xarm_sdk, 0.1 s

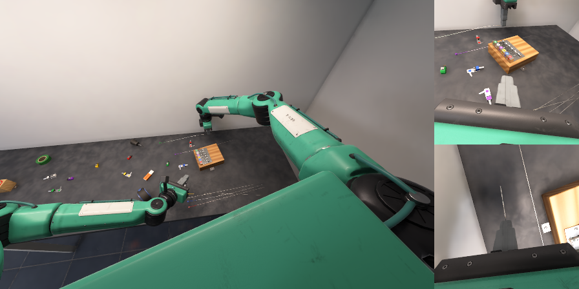R 744 -222 57, -2 -7 -100, -97 23 0, 0. L 460 -7 114, 65 -60 -47, -68 -73 0, 0. Base. Head -22 51. Camera 127 -28 749, 57 -23 -78, -38 -93 0
right.set_servo_cartesian([743.8, -221.9, 57.5, 179.8, -4.0, -103.1])
right.set_gripper_position(0)
left.set_servo_cartesian([459.7, -6.7, 114.1, 179.8, -62.0, -42.8])
left.set_gripper_position(0)
base.move(0.0, 0.0, 0.0)
head.move(-22.1, 51.4)

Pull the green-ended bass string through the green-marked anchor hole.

right.set_servo_cartesian([743.8, -220.2, 62.1, 179.8, -4.0, -103.1])
right.set_gripper_position(2)
left.set_servo_cartesian([459.7, -6.7, 114.0, 179.9, -62.0, -42.9])
base.move(0.0, 0.1, 0.0)
